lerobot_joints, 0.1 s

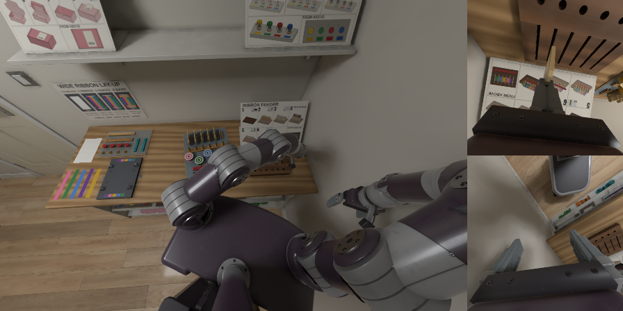R joints 31 -3 32 125 0 27 -31, 276 -320 307, 0 0 -100, 0 100 0, 94. L joints -36 66 23 51 -59 37 109, 583 -53 136, 52 26 -81, -42 91 2, 5. Torso joints 853. Base. Head 21 59. Camera 6 22 913, 48 19 -86, 36 -93 0
{"right_j1.pos": 31.0, "right_j2.pos": -3.0, "right_j3.pos": 31.6, "right_j4.pos": 124.7, "right_j5.pos": -0.2, "right_j6.pos": 26.7, "right_j7.pos": -30.8, "right_grip.pos": 100, "left_j1.pos": -36.3, "left_j2.pos": 66.4, "left_j3.pos": 23.1, "left_j4.pos": 51.2, "left_j5.pos": -59.4, "left_j6.pos": 36.7, "left_j7.pos": 109.2, "left_grip.pos": 5, "t1.pos": 853.0, "forward.pos": 0.0, "left.pos": 0.0, "turn_left.pos": 0.0, "pan.pos": 21.1, "tilt.pos": 59.1}

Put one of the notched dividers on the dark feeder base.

{"right_j1.pos": 30.9, "right_j2.pos": -3.0, "right_j3.pos": 31.6, "right_j4.pos": 124.7, "right_j5.pos": -0.2, "right_j6.pos": 26.8, "right_j7.pos": -30.8, "right_grip.pos": 100, "left_j1.pos": -39.1, "left_j2.pos": 74.6, "left_j3.pos": 20.3, "left_j4.pos": 42.9, "left_j5.pos": -61.7, "left_j6.pos": 40.1, "left_j7.pos": 111.3, "left_grip.pos": 0, "t1.pos": 853.1, "forward.pos": 0.0, "left.pos": 0.2, "turn_left.pos": 0.0, "pan.pos": 21.0, "tilt.pos": 59.1}
